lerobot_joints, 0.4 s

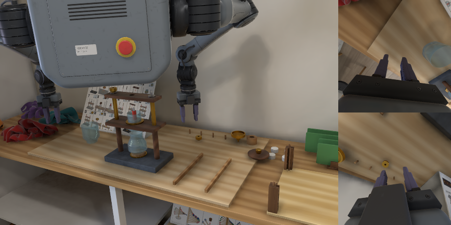R joints 91 34 -124 96 -57 -2 -40, 466 -219 124, -1 0 -100, -19 98 1, 47. L joints 94 50 -126 85 -57 6 -54, 500 400 143, -1 0 -100, 2 -100 0, 35. Torso joints 588. Base. Camera -848 -170 611, 94 3 -33, 1 -100 -7
{"right_j1.pos": 90.9, "right_j2.pos": 34.4, "right_j3.pos": -124.0, "right_j4.pos": 96.1, "right_j5.pos": -56.6, "right_j6.pos": -2.2, "right_j7.pos": -40.0, "right_grip.pos": 50, "left_j1.pos": 94.1, "left_j2.pos": 50.4, "left_j3.pos": -126.5, "left_j4.pos": 84.6, "left_j5.pos": -57.4, "left_j6.pos": 5.6, "left_j7.pos": -54.1, "left_grip.pos": 38, "t1.pos": 588.4, "forward.pos": 0.0, "left.pos": 0.0, "turn_left.pos": 0.0}

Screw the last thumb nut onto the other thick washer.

{"right_j1.pos": 83.5, "right_j2.pos": 36.1, "right_j3.pos": -122.6, "right_j4.pos": 87.1, "right_j5.pos": -53.3, "right_j6.pos": -3.6, "right_j7.pos": -68.4, "right_grip.pos": 50, "left_j1.pos": 94.0, "left_j2.pos": 50.2, "left_j3.pos": -126.6, "left_j4.pos": 84.4, "left_j5.pos": -57.2, "left_j6.pos": 5.6, "left_j7.pos": -54.1, "left_grip.pos": 38, "t1.pos": 590.1, "forward.pos": 0.0, "left.pos": 0.0, "turn_left.pos": 0.0}
